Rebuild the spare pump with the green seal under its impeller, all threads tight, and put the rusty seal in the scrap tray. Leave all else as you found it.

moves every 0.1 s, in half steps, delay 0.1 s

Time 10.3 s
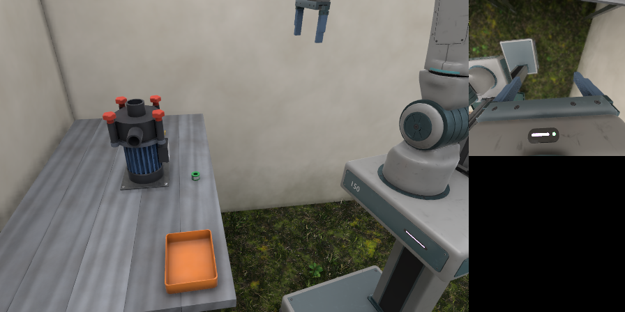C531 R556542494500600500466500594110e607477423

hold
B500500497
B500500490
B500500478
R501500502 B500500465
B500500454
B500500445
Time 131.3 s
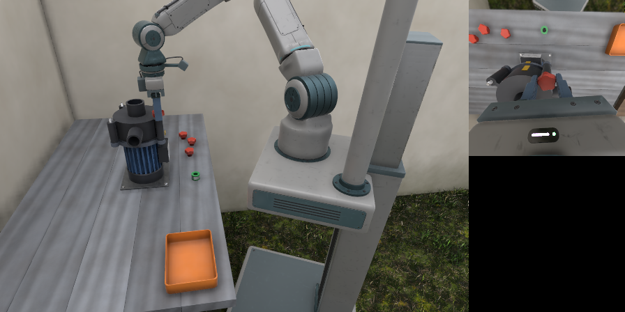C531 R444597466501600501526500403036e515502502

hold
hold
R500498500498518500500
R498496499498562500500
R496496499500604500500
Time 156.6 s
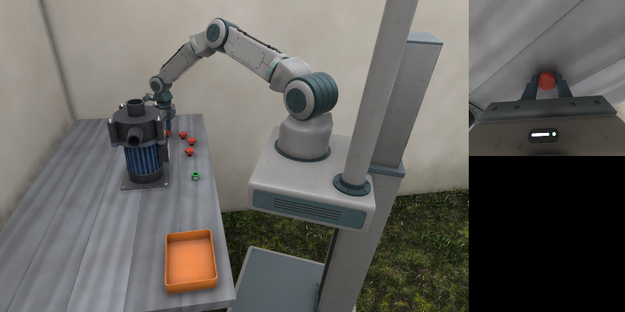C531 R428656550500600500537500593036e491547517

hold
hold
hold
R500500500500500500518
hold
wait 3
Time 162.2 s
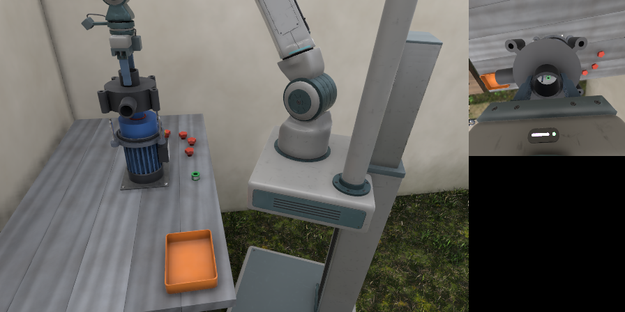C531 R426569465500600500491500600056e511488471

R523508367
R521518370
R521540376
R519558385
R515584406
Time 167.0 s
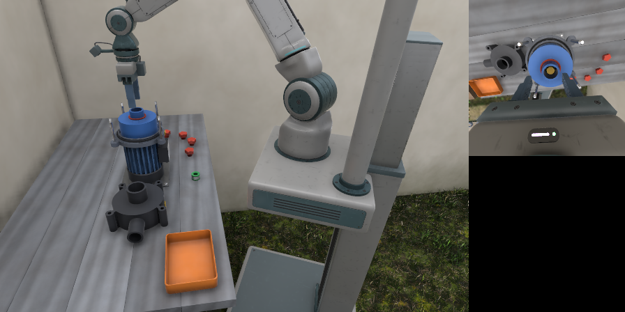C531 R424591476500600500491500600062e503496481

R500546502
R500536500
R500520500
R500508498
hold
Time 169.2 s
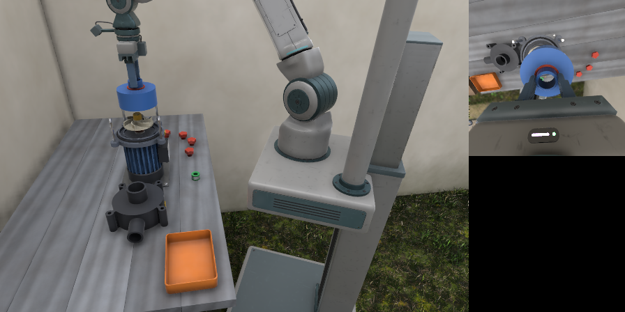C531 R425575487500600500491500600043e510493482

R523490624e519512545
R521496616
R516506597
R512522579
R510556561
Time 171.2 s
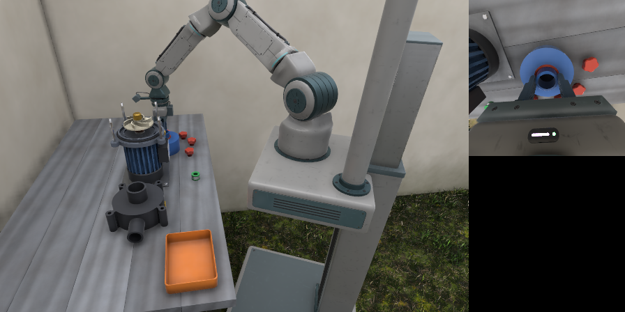C531 R432642523500600500491500600043e495525509

hold
R500500500
hold
hold
hold
R500498500
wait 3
R500500500500500500519
hold
hold
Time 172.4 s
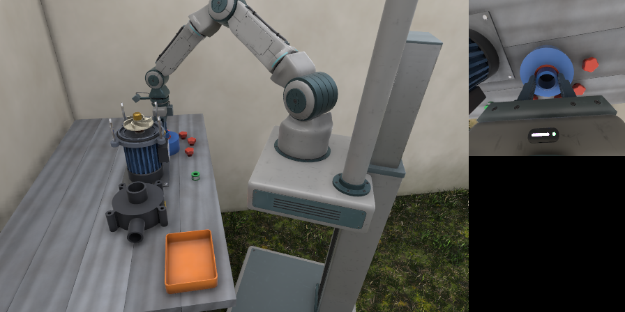C531 R432642523500600500491500600062e495525509

hold
hold
R500486500
R502464500
R502436500500530500500
R501416498500572500481
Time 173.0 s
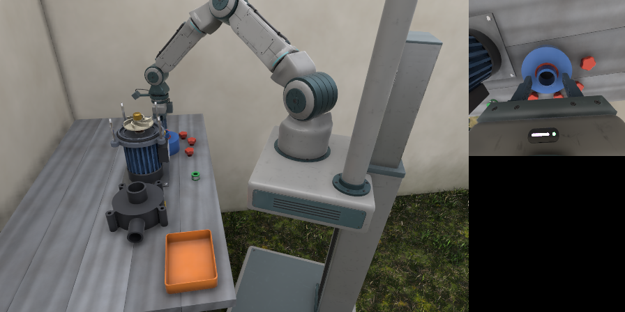C531 R432636523500600500497500600062e497521507

R499400494500604500500
R497396488500616500497
R498394482500620500500
R497396476500620500500e514444437
R494400464500620498500e512450438
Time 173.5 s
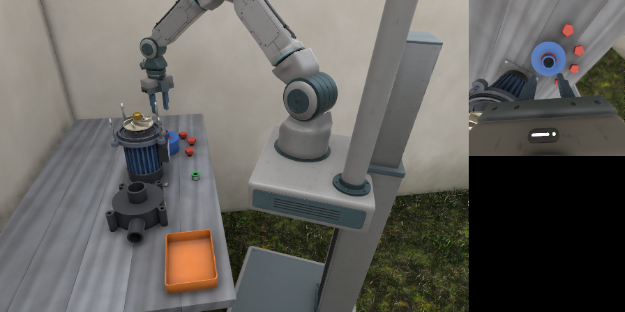C531 R431610520500600500581500558042e500504492

R492406455500620498500
R488418439500620500500
R487432425500620500500
R486452411500622500500
R483470401500622498500
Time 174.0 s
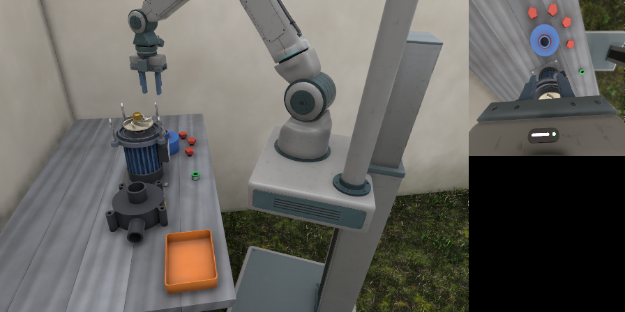C531 R428591504500600500591500459042e502494473

R484490395500620498500
R484502395500618500500e492492440
R485514407500610500500
R486524423500598500500
R493536450500570500500
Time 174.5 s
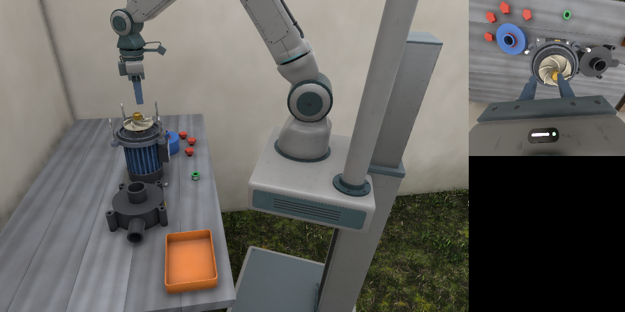C531 R425592479500600500517500402042e499492458

R497546476500540500500
R501546496500516500500
R500540500
R500526500500500500500
hold
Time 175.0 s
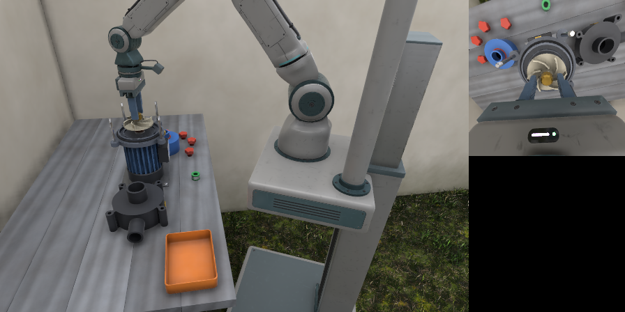C531 R424601476500600500499500400042e495495456

hold
hold
hold
R499500502
R497500503500500500473
hold
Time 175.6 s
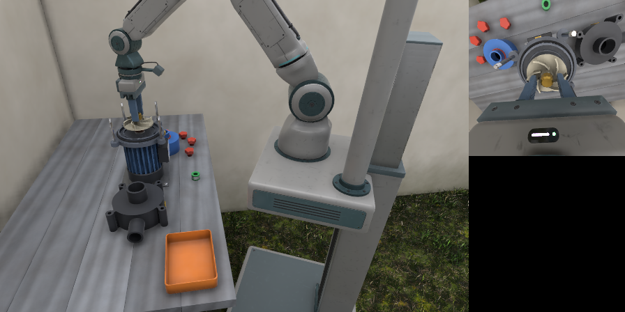C531 R424602477500600500499500400030e495496457

hold
hold
R500500502500492500500
R500500502500452500500
R500500502500408500500
R500500502500382500500
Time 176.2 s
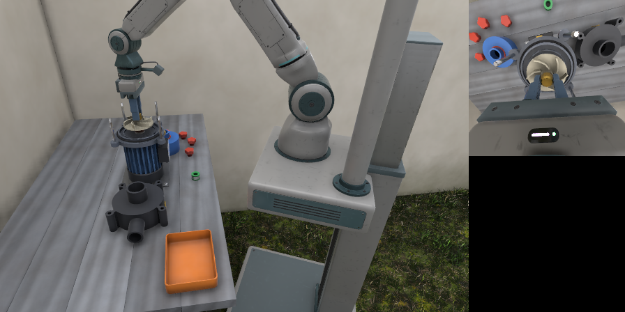C531 R424602476500600500520500402025e495496459

R500500500500378500500
R500498500498376500500e509500539
R500498500498376500500
R500498500498376500500
R500498500498376500500
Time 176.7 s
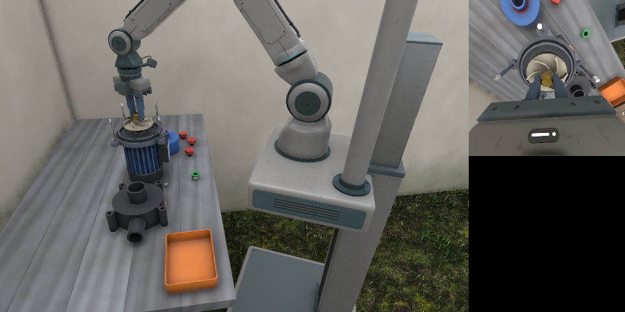C531 R424602477500600500595500470025e497496467

R500498500498376500500
R500498500498376500500e509506539
R500498500500376502500
R500498500499376502500
R500498500498376500500
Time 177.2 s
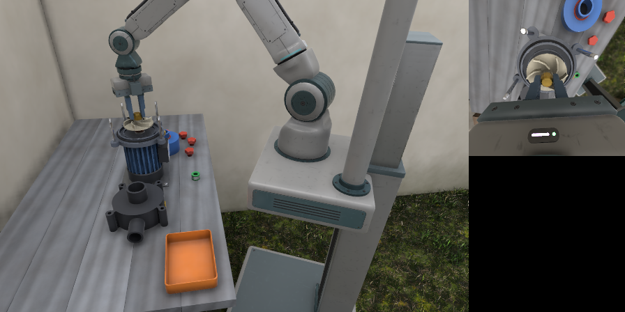C531 R424602477500600501572500570025e499497476

R500498500498376500500e508512543
R500498500500376500500
R500498500500376500500
R500498500500376500500
R500496502498376500500e508518543
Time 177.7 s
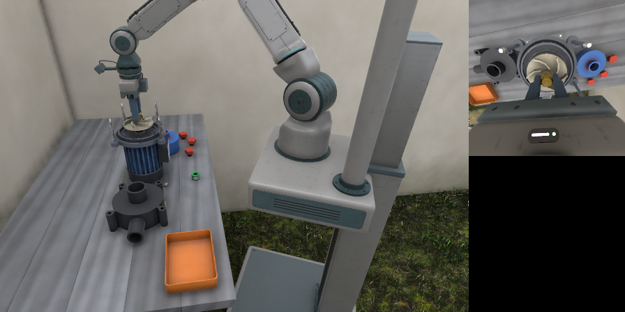C531 R424602476500600501472500596025e500501485

R500496502498376500500
R500496502498378500500
R499496502500378502500e504526544
R499496502500376502500
R499496502500376502500
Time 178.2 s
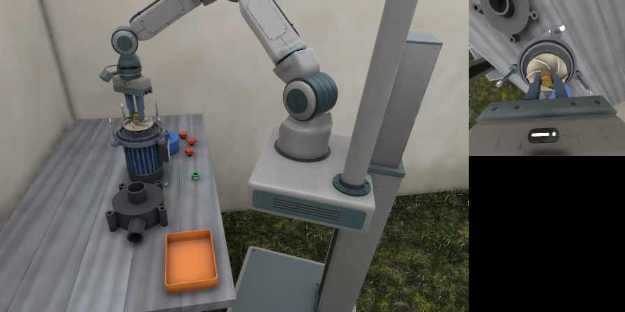C531 R424602476500600500402500522025e501507496

R499496502500376502500
R499496502500376502500
R499496502500376502500e502536543
R497496503500376502500
R497496503499376502500
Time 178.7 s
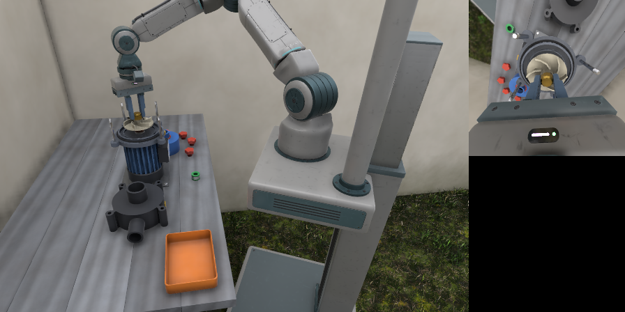C531 R424602476500600500435501424025e502515506

R497494503499376502500
R497494503500384502500e501538531
R497494503500424502500
R496494501500468502500
hold
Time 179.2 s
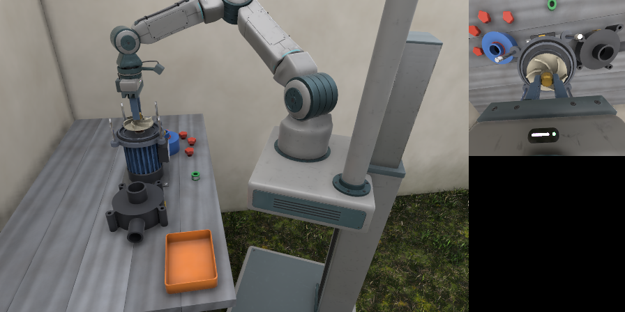C531 R424602476501600500516500401025e501522512

hold
R500500500500500500500
hold
hold
hold
R500500500500500500500
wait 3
R500500500500502500511
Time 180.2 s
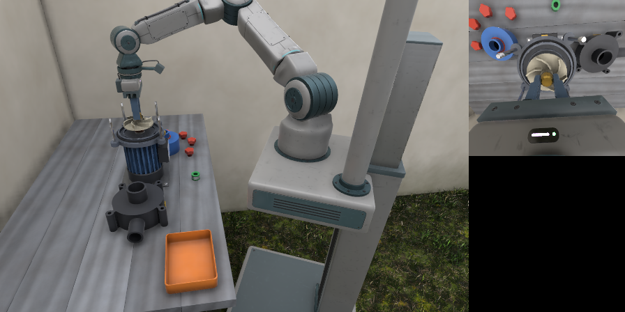C531 R424602476501600500518500402025e501522512

hold
hold
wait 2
R500498500500532500500
R498496500500580500500
R498496500500614500500e501464471
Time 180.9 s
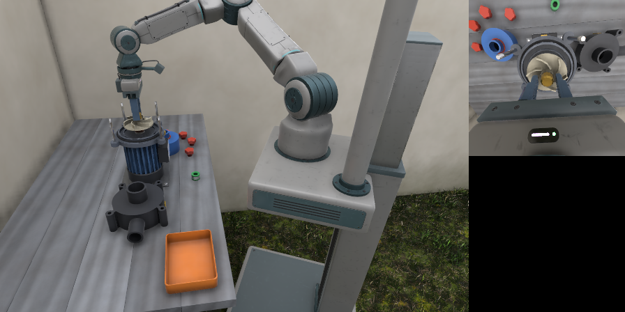C531 R424602477500600500504500400036e502519510

R498498500500626500500
R500500500500628500500
R500500500500628500500e500464463
R501500498500626500500
R500500500500626498500
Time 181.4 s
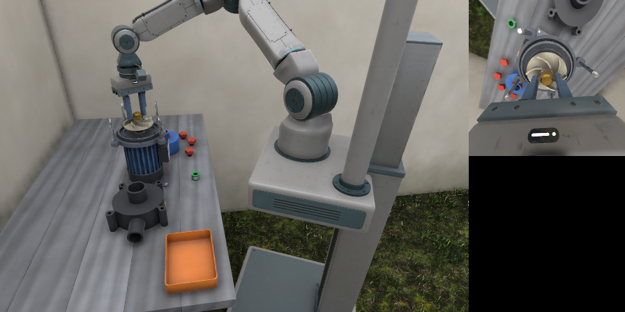C531 R423601477500600500413500450036e502510501

R500500500500626498500
R500500500500626500500e497472462
R502500500500626500500
R502500500500626500500
R500500500500626498500
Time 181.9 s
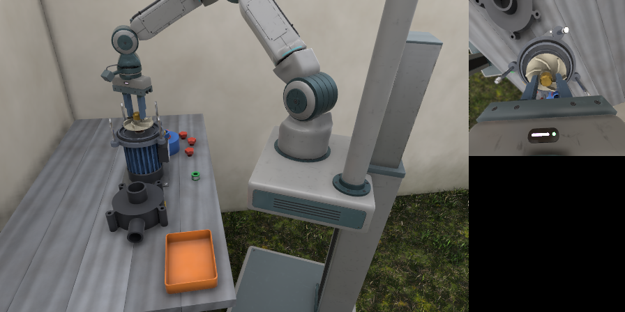C531 R424602477500600500416500555036e501503491

R500500500500626498500
R500500502500626500500e495484462
R502500500500626500500
R500500500500626498500
R500500500500628498500
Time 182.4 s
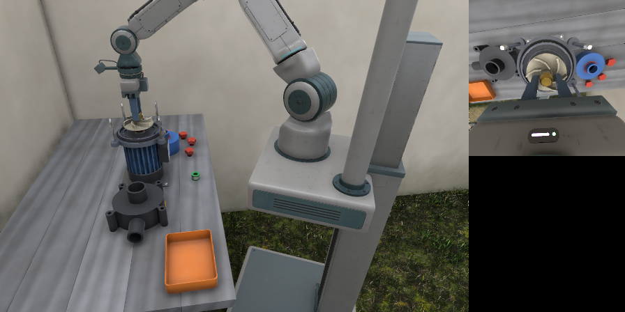C531 R424601477500600500511500599036e500499480

R500500500502628500500e494490464
R502500500502626500500
R500500500500626500500
R500500500500626500500
R500500500500626500500
